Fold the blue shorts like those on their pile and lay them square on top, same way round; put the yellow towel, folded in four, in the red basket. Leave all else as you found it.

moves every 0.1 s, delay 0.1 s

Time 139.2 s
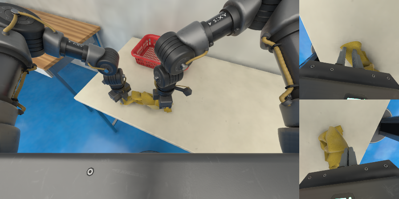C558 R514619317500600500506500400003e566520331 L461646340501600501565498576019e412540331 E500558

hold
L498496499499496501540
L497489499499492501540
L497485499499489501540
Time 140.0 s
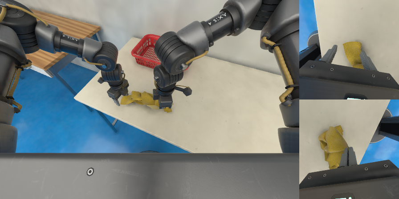C558 R514619317500600500506500400003e566519331 L460639339500600500543500590072e410536330 E500558

R500500500 L498497499500484500500
L499496499500483500500e498496499
L499496499500483500500
L500497499500484500500
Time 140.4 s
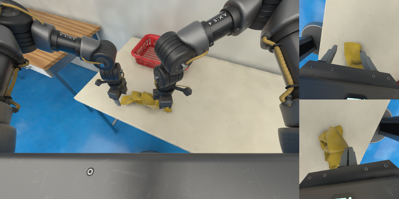C558 R514619317500600500506500400003e566519331 L459638339500600500521500598072e409535329 E500558

L500497500500484500500
L499497500500484500500
L499498500500484500500
L499498499500484500500
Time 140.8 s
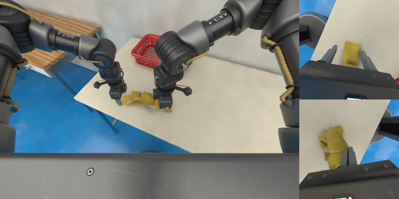C558 R514619317500600500506500400003e566519331 L459636339500600500498500600072e408535329 E500558

L499498499500484500500
L499498499500484500500
L499499499500484500500
L500499500500484500500
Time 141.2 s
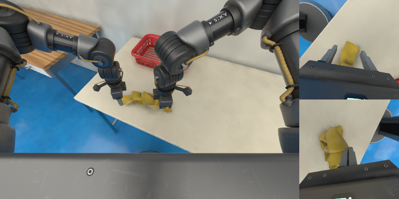C558 R514619317500600500506500400003e566519331 L459636339500600500475500597072e407536329 E500558

L500499500500484500500e500499500
L500499500500484500500
L500499499500484500500
L500499499500484500500
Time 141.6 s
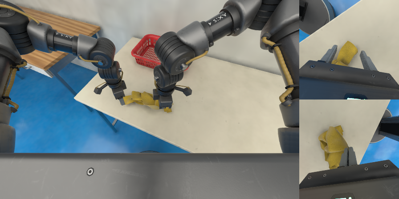C558 R514619317500600500506500400003e566520331 L459636339500600500454500589072e407537329 E500558

L500499500500484500500
L500499500500484500500
L500500500500485500500
L500500500500488500500
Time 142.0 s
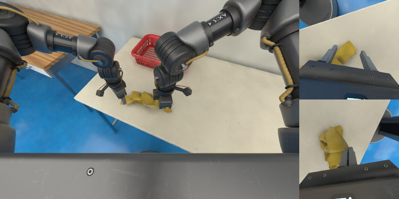C558 R514619317500600500506500400003e566520331 L459635339500600500435500576072e406538329 E500558

L500500500500491500500
L500500500500495500500
hold
hold
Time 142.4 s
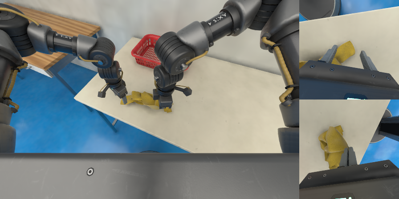C558 R514619317500600500506500400003e566520331 L459636339500600500428500570072e406538329 E500558

L501507499
L502514499500499500500
L503519499e507510503
L502518500e504511502
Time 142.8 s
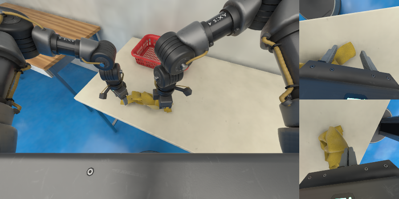C558 R514619317500600500506500400003e566520331 L459640338500600500428500569072e407541329 E500558

L501518500e502512502
L500517500
L500511500
hold
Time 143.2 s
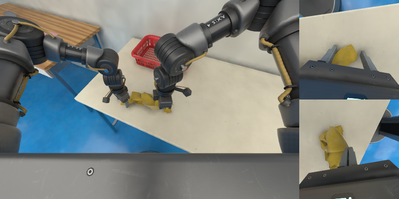C558 R514621317500600500506500400003e566521331 L460648338500600500428500569072e409547330 E500558

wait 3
L501500500500500500464
hold
hold
L500501500
